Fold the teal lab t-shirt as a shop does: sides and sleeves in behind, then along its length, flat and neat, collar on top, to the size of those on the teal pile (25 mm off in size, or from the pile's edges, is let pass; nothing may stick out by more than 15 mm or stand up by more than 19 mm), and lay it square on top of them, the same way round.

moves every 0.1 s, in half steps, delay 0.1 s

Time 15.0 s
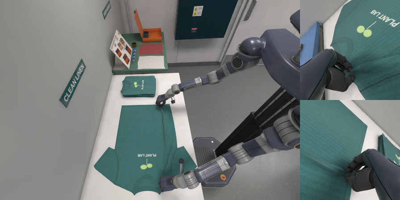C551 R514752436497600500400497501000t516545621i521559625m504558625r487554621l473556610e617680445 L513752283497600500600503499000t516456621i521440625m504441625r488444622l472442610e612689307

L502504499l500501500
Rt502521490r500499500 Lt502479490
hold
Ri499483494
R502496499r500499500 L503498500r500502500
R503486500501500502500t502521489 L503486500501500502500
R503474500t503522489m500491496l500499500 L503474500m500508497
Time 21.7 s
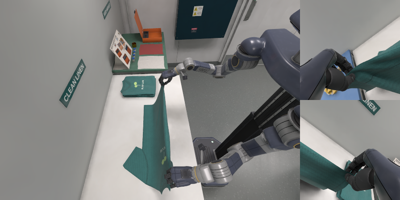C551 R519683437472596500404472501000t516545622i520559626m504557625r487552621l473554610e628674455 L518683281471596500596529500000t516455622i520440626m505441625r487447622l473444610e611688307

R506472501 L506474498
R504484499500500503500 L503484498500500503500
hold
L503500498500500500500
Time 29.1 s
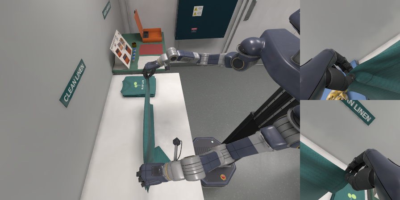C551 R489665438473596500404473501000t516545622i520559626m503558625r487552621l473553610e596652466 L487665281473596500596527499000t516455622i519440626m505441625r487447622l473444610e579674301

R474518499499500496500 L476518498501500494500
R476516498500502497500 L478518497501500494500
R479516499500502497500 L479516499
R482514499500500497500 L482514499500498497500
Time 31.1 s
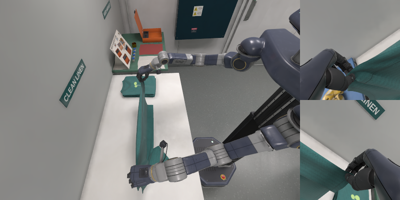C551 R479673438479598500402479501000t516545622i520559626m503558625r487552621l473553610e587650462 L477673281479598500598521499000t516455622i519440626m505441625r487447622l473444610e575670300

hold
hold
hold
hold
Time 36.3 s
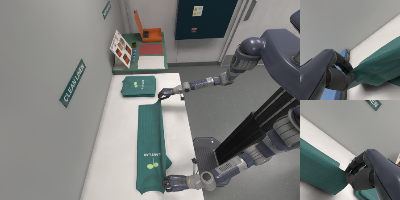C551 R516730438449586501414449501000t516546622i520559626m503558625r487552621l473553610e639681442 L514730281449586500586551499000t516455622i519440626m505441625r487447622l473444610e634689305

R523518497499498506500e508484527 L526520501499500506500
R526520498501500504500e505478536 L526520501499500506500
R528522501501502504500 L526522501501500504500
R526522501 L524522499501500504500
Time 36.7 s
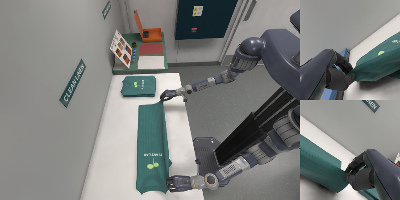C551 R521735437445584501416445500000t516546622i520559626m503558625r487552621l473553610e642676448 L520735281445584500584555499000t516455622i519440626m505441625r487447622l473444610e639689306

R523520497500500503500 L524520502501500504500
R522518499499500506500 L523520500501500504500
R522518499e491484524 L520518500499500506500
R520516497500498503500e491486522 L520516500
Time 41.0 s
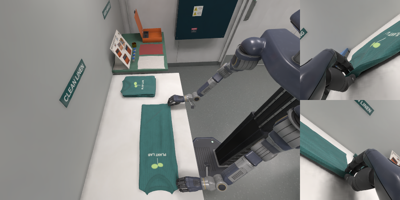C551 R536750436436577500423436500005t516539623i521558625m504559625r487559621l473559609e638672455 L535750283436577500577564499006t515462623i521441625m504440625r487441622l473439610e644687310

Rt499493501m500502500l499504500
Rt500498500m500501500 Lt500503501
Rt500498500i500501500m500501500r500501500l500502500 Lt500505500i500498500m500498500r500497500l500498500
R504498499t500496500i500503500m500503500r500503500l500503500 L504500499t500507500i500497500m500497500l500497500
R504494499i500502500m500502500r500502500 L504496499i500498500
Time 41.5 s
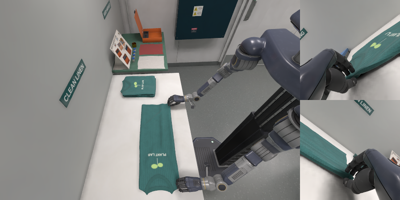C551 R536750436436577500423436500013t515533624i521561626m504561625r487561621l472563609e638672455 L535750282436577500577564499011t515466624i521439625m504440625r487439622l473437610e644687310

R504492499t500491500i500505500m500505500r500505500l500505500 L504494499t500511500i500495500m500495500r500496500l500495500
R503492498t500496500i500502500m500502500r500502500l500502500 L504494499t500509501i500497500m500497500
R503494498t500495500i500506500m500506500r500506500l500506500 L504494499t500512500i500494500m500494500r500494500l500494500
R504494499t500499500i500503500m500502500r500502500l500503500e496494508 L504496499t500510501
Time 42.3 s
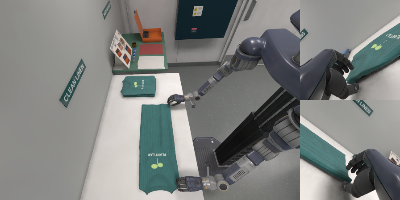C551 R537748436436577500423436500031t515524624i521570626m504570625r487571621l472573609e639670457 L536748283436577500577564499036t515480624i521429625m504429625r487429622l473427610e646687311

R523494500t500496501i500504500m500504500r500504500l500504500e507490510 L523496497t499507501
R526494498t500498501i500502500m500501500r500502500l500502500e522494499 L530494497t499507501i500497500m500497500r500497500l500497500e523492500
R517494499t500496500i500503500m500503500r500503500l500504500e522500493 L533492497
R507498500i500502500 L532488499t500503500
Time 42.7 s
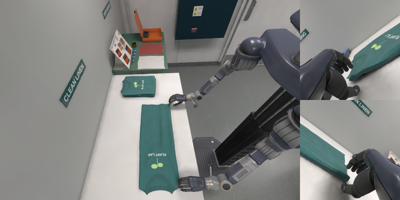C551 R541747436436577501423436500039t514520625i521573626m504574626r487574622l472576610e643669458 L540747282436577500577564499046t515486624i521425625m504425625r487425622l472424610e650685311

R502498499 L520488500t500501500
Lt501495500
L502498499t501494500
L502500499
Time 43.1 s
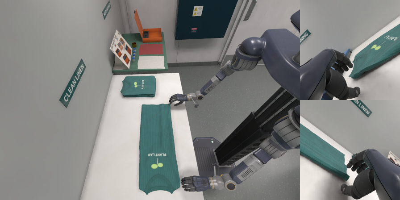C551 R542747436436577500423436500043t514518624i521575626m504576626r487576622l472578610e644669457 L545745282436577500577564499049t514488624i521424625m504424625r487424622l472422610e654684312

Ri500501500m500501500r500501500 Lm500499500l500499500
R500492500500500497500 L498486504501500494500t500499500
R497482500500500493500t501499500i500502500m500502500r500502500l500501500e504486512 L494468509501498484500i500499500m500498500r500499500l500498500
R494478499500500487500e503480518 L495458514500498480500
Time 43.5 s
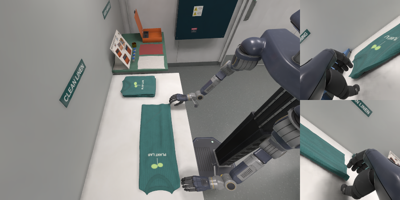C551 R542746436437577500423437500044t514518624i521576626m504576626r487577622l472579610e644668458 L544744283437578501578563500044t515483624i521424625m504424625r487424622l472422610e655684312

R493476498499498486500l500501500e505480519 L495456514500498480500t500501500i500498500r500498500l500498500
R493478498500498487500t500498500l500501500e505486514 L495462514501498482500e529488443
R493482498501498492500e504490509 L494468512500496487500
R493484498500498493500t500499500e502492506 L494470512501496492500
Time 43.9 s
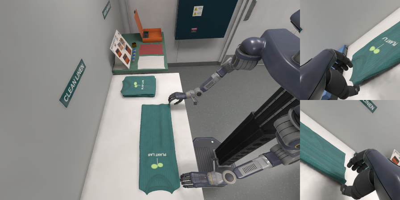C551 R540741436445584500416445500046t515516624i521577626m504578626r487578621l472580610e645664462 L544735286451587500587549501047t515484624i521422625m504422625r487422622l472420610e663680300

R494484499501498492500t500499500i500501500m500501500r500501500l500501500e503490508 L494472512501498492500t500501500i500499500m500499500r500499500e495502524
R493480498502496489500e503490508 L498476517500496487500e488506550
R489474496500496487500t500499500i500502500m500502500r500502500l500502500e502492506 L499478526501494484500t500502500i500499500m500498500r500498500l500499500e483506563
R486472495499494486500t500499500e489484518 L497478530501492484500i500499500
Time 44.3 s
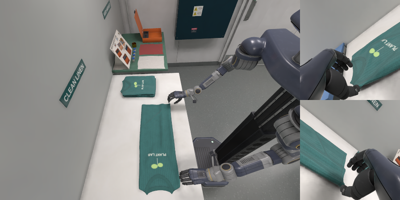C551 R539737436452588499412452497048t515515624i521578626m504578626r487579621l472581610e646662463 L543729290458591499591542503048t515485624i521422625m504422625r487421622l472419610e661681310

R484474495499492486500t500498500i500502500r500502500l500502500e459462541 L498480534501492484500t500502500i500498500l500498500
R482474493502492486500e432442556 L499480538501492484500
R481476495502494486500t500498500m500501500 L499482541502492486500m500499500r500499500l500498500
R481476495502492486500i500501500 L500482546502492486500t500501500
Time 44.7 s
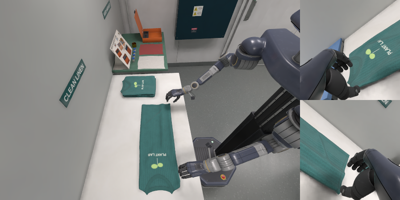C551 R536732435461592497408461493051t515514624i521580626m504580626r487580621l472583610e638655471 L542725297468595497594532509051t515486624i521420625m504420625r487420622l472418610e658681318

R480476493502490486500i500502500m500502500r500502500l501501500 L500482550502492486500t500502500i500499500m500498500r500498500
R478476491502490486500t500499500 L500482553502490486500
R478476491502488486500t500498500l500502500 L500484556502490486500i500498500m500498500l500499500e484506509
R477476490503486488500 L500484560503490488500t500501500e484508499
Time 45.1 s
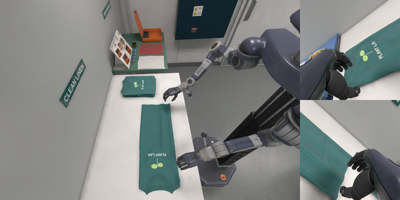C551 R531728434472596496405471486054t515513624i521581626m503581626r487582621l473584610e619639479 L542721309479598497596522516054t515488624i521419625m504419625r487418622l472416610e655680325

R476476488503484488500i500501500m501502500r501501500 L500486563504488489500t500501500i500498500r500499500l500498500
R474478489503484488500 L500488566503488490500
R472478489504484489500t500499500i500502500r500502500l500501500 L499488568503488490500t500502500m500499500r500498500
R473478488503482490500m500501500e436448478 L500488573503488490500i500499500
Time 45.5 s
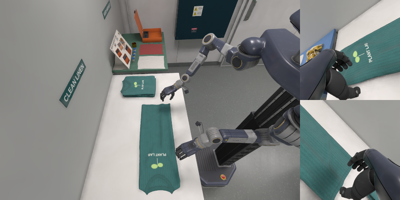C551 R526723432482598495405481474057t515511624i521582626m504583626r488583621l472585610e602624479 L542719323488599497596513525056t515489624i521417625m504418625r487417622l472414610e651682325

R472480486503480490500t500498500m500501500r500502500l500502500 L503490573503488490500t500502500i500499500m500498500r500498500l501499500e466504518
R472482486504480492500 L503492573504488492500e473494541
R473482488504480492500t500498500i500501500m500502500 L501492577504488495500t500501500i500498500m500498500r500498500l500498500
R473484488504480492500r500501500 L501492577502486496500t500501500
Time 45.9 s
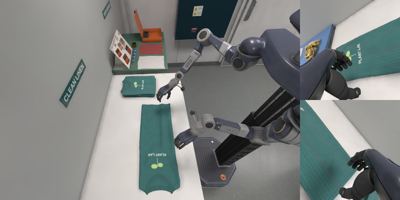C551 R519719429490599496409489460059t515510624i521584626m504584626r488585621l472587610e590615474 L542717339495600498594505535059t515490624i521416625m504416625r487415622l473413610e645683329

R472486486504480495500t500498500i500502500r500501500l501501500e478502487 L503492576502486496500t500502500m500498500
R472488486504482495500e487514492 L501494574503488498500l500499500
R476490488504482495500i500502500m500501500r500502500l500501500e491522494 L503496573503488498500i500499500r500499500e493486530
R478490487504482495500e494528495 L503498570502488499500t500501500e484472548
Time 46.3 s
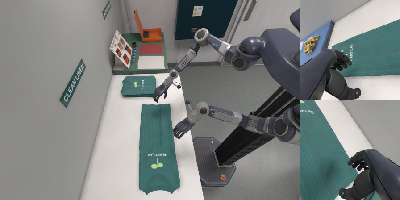C551 R513717427496600497416495446063t515508624i521585626m504585626r488586621l472589609e585614471 L542715356499600499590502544063t515492624i521415625m504414625r487414622l472412610e642676343

R475490487503482498500t500499500i500502500m500502500r500502500l500501500 L501498567502488499500t500501500i500498500m500499500r500498500l500499499
R477494490503482498500 L501496564502490499500t500501500
R480494490502484499500 L504496558500490500500t500501500
R488494491502490499500 L502498536
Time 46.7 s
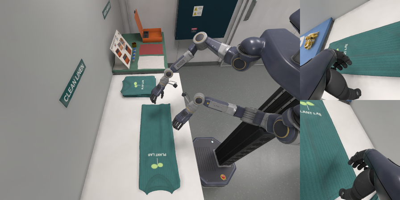C551 R507715425499600500425499434065t515507624i521587626m504587626r488588621l473589609e583620469 L542715373500600500585500553065t515493624i521413625m504413625r487412622l473414610e637668355

R498496494 L501500512
hold
hold
L503498498
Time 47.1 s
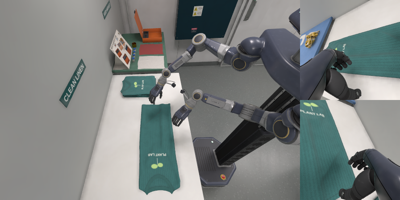C551 R506715424500600500427500432066t515507624i521587626m504587626r488588621l473588609e582620469 L542715377500600499584500554065t515493624i521413625m504413625r487412622l473414610e636667356

hold
B500499502
B500495508
B500488517
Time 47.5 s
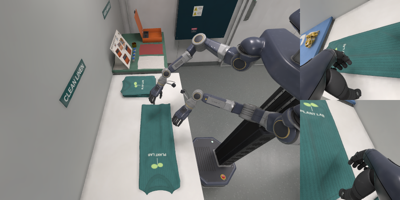C551 R505715423500600500427500431066t515507624i521587626m504587626r488588621l473588609e582620469 L542715377500600500584500555065t515493624i521413625m504413625r487412622l473414610e636667356

B499481528
B499474538
B499467547
B500462555
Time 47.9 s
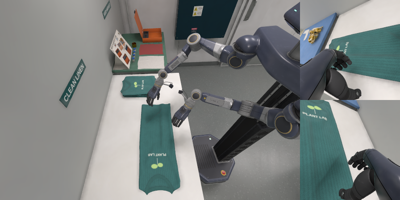C551 R500715419500600500434500425066t515507624i521587626m504587626r488588621l473588609e573620471 L541715376500600500578500563065t515493624i521413625m504413625r487412622l473414610e637667363

B500458562
B501454568
B501451573
B501449576
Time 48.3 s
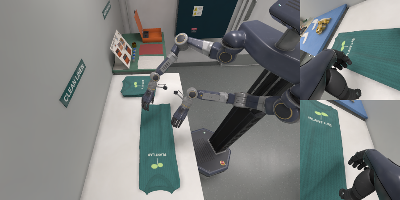C551 R489715408500600500450500413066t515507624i521587626m504587626r488588621l473588609e552621474 L538715374500600500564500577065t515493624i521413625m504413625r487412622l473414610e635667379

B500447578
B501447578
B501448577
B501449574
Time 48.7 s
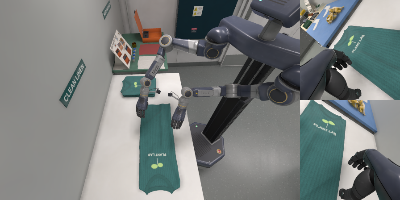C551 R480715393500600500472500404066t515507624i521588626m504587626r488588621l473588609e525620471 L536715372500600499544500590065t515493624i521413625m504413625r487412622l473414610e628667399

B500452571
B500456566
B500460559
B500465551
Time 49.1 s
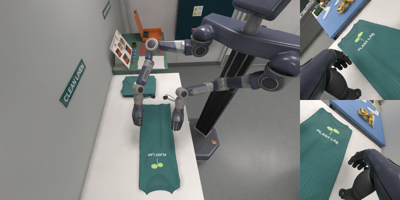C551 R474715377500600500493500400066t515507624i521588626m504587626r488588621l473588609e502620463 L533715368500600500524500597065t515493624i521413625m504413625r487412622l473414610e618667415

B500471543
B499477534
B499483524
B500491514
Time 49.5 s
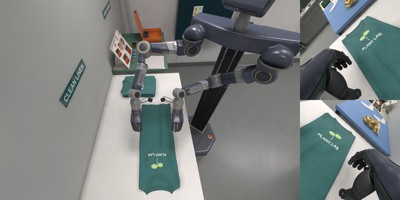C551 R473715368500600500506500400066t515507624i521588626m504587626r488588621l473588609e487620455 L533715366500600500511500599065t515493624i521413625m504413625r487412622l473414610e609667426

hold
hold
hold
hold
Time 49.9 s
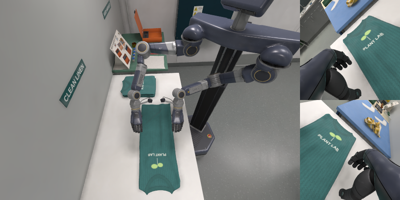C551 R473715366500600500507500400066t515507624i521588626m504587626r488588621l473588609e486620454 L533715366500600500510500599065t515493624i521413625m504413625r487412622l473414610e608667426

hold
hold
hold
hold
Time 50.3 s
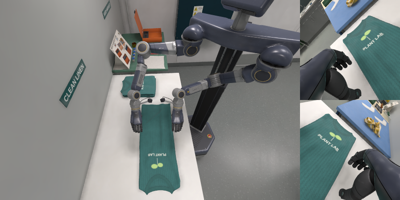C551 R473715367500600500507500400066t515507624i521588626m504587626r488588621l473588609e486620454 L533715366500600500510500599065t515493624i521413625m504413625r487412622l473414610e608667426

R504498499
hold
hold
hold
L505500504498502501500
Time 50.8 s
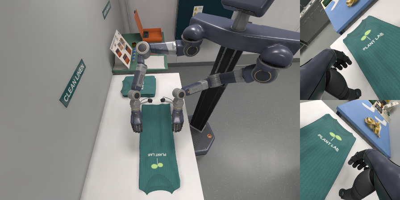C551 R473715367500600500507500400066t515507624i521588626m504587626r488588621l473588609e486620454 L533715366500600500510500599065t515493624i521413625m504413625r487412622l473414610e608667426

L508500507497504502500
L512500509495504504500
L513502510494506505500
L512500513492508506500
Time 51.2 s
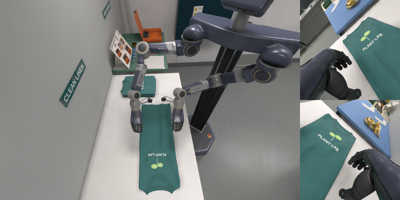C551 R473715367500600500507500400066t515507624i521588626m504587626r488588621l473588609e486620454 L534715367499600497513503599065t515493624i521413625m504413625r487412622l473414610e611669426

L514498515490510507500
L514494515490512510500e549528488
L514490515488514511500
L512486516488516514500
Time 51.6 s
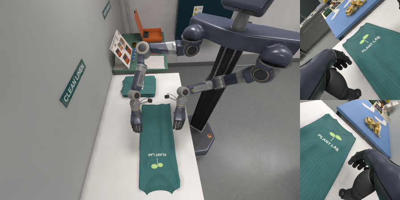C551 R473715367500600500507500400066t515507624i521588626m504587626r488588621l473588609e486620454 L536715370492599491520511597065t515493624i521413625m504413625r487412622l473414610e621674425

L509480518488518517500
L509476521486520518500
L510476520484522515500
L517488515483522508500
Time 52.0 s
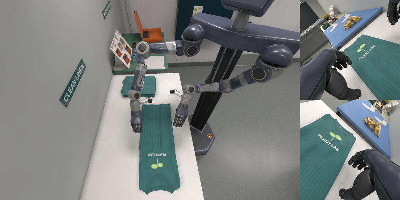C551 R473715367500600500507500400066t515507624i521588626m504587626r488588621l473588609e486620454 L537710373478596483531523592065t515493624i521413625m504413625r487412622l473414610e634680420

L528510501482518499500e547520462
L539532483479512489500e543512470
L549546465477508480500e538510471
L555552453477504477500e533510467
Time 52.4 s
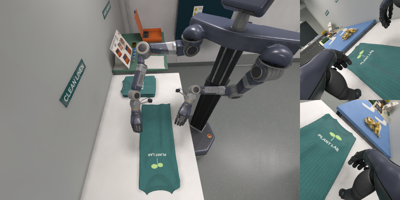C551 R473715367500600500507500400066t515507624i521588626m504587626r488588621l473588609e486621454 L542712373476593472543536583066t515493624i521413625m504413625r487412622l473414610e645685411

L556552448481500479500e528510461
L552548440485494481500e520510454
L546540432488490484500e510510447
L538530428490488487500e502510443
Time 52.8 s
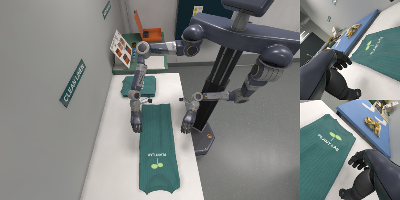C551 R473715367500600500507500400066t515507624i521588626m504587626r488588621l473588609e486621454 L554723361490591459549541577066t515493624i521413625m504413625r487412622l473414610e652687402

L528516428491486492500e495510444
R503498500 L515504431492486496500e486508442
L503492435492486499500e479506446
L494484442494486502500
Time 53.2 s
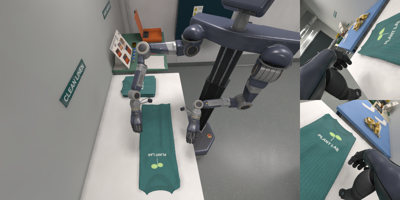C551 R473715367500600500507500400066t515507624i521588626m504587626r488588621l473588609e486621455 L560727344500588452545543578066t515493624i521413625m504413625r487412622l473414610e651689391

L484480449496486505500e464504459
L477476460499486508500e459502466
L467472473503486510500e450500470
L467474483507484510500e447496477
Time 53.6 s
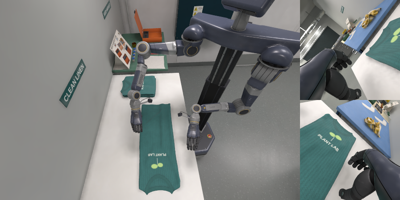C551 R473715367500600500507500400066t515507624i521588626m504587626r488588621l473588609e486620455 L555723332502586450533547582066t515493624i521413625m504413625r487412622l473414610e641690380

L466480498514484509500e444496485
L464484512519486508500e444494492
L462484526520488507500e443492498
L463486538523488507500e444490505
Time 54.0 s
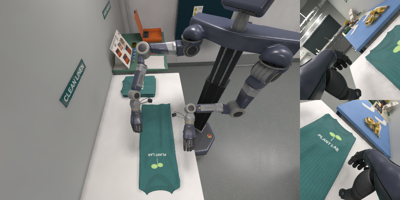C551 R473715367500600500507500400066t515507624i521588626m504587626r488588621l473588609e486620455 L548719333502591459522540589066t515493624i521413625m504413625r487412622l473414610e632689378

L467488545526490505500e448488512
L469490549525492503500e454488515
L472490552524494502500e458488517
L476490554522496503500e463488518
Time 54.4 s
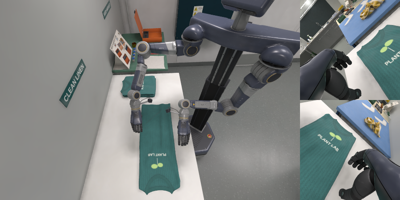C551 R473715367500600500507500400066t515507624i521588626m504587626r488588621l473588609e486620455 L539717344500598478512521597066t515493624i521413625m504413625r487412622l473414610e619686382

L480492553521498501500e469490519
L484494548518498501500e473490518
L487494542516498501500e477490515
L493494533513498500500e482492513
